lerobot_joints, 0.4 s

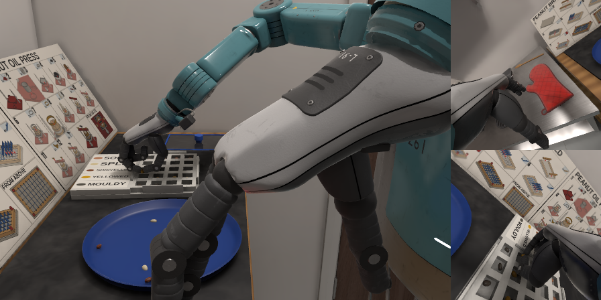R joints 110 71 -124 112 41 -52 80, 523 -390 39, 5 -1 -100, 96 -29 5, 0, tips 17 37 106, 19 54 107, 7 45 64. L joints 78 56 -41 132 66 -106 60, 446 244 237, 0 0 -100, -100 0 0, 96, tips 15 12 123, 21 -106 124, 4 -106 125. Torso joints 281. Base. Camera 517 422 391, -20 -92 -35, -98 21 0
{"right_j1.pos": 109.7, "right_j2.pos": 70.7, "right_j3.pos": -123.5, "right_j4.pos": 111.5, "right_j5.pos": 41.4, "right_j6.pos": -52.1, "right_j7.pos": 80.5, "right_grip.pos": 0, "right_thumb_x.pos": 17.4, "right_thumb_y.pos": 36.5, "right_thumb_z.pos": 105.6, "right_index_x.pos": 18.9, "right_index_y.pos": 54.2, "right_index_z.pos": 107.2, "right_middle_x.pos": 6.7, "right_middle_y.pos": 44.6, "right_middle_z.pos": 64.5, "left_j1.pos": 77.6, "left_j2.pos": 55.8, "left_j3.pos": -41.1, "left_j4.pos": 132.3, "left_j5.pos": 65.9, "left_j6.pos": -106.0, "left_j7.pos": 59.7, "left_grip.pos": 100, "left_thumb_x.pos": 15.2, "left_thumb_y.pos": 12.0, "left_thumb_z.pos": 123.1, "left_index_x.pos": 21.2, "left_index_y.pos": -105.7, "left_index_z.pos": 124.2, "left_middle_x.pos": 4.1, "left_middle_y.pos": -106.2, "left_middle_z.pos": 125.3, "t1.pos": 280.7, "forward.pos": 0.0, "left.pos": 0.0, "turn_left.pos": 0.0}

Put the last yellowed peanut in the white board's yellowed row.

{"right_j1.pos": 109.0, "right_j2.pos": 70.5, "right_j3.pos": -123.5, "right_j4.pos": 111.3, "right_j5.pos": 40.7, "right_j6.pos": -51.7, "right_j7.pos": 81.1, "right_grip.pos": 0, "right_thumb_x.pos": 17.4, "right_thumb_y.pos": 34.6, "right_thumb_z.pos": 105.6, "right_index_x.pos": 18.8, "right_index_y.pos": 56.3, "right_index_z.pos": 107.4, "right_middle_x.pos": 6.7, "right_middle_y.pos": 44.6, "right_middle_z.pos": 64.4, "left_j1.pos": 77.6, "left_j2.pos": 55.8, "left_j3.pos": -41.0, "left_j4.pos": 132.3, "left_j5.pos": 65.9, "left_j6.pos": -106.0, "left_j7.pos": 59.7, "left_grip.pos": 100, "left_thumb_x.pos": 15.2, "left_thumb_y.pos": 12.0, "left_thumb_z.pos": 123.1, "left_index_x.pos": 21.2, "left_index_y.pos": -105.7, "left_index_z.pos": 124.2, "left_middle_x.pos": 4.1, "left_middle_y.pos": -106.2, "left_middle_z.pos": 125.3, "t1.pos": 280.7, "forward.pos": -0.2, "left.pos": -0.1, "turn_left.pos": 0.0}
